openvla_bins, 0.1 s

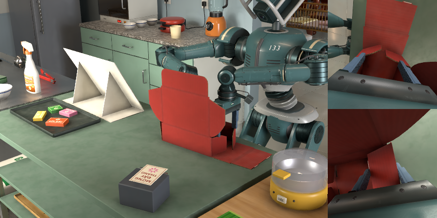R 51 56 1854, -22 97 -5, -75 -14 65, 69. L 232 75 1721, 2 93 36, -70 27 -66, 93. Base. Camera 777, -3 -93 -36

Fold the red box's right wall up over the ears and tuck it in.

130 126 126 128 128 128 140 128 128 128 128 128 128 218 128 128 128
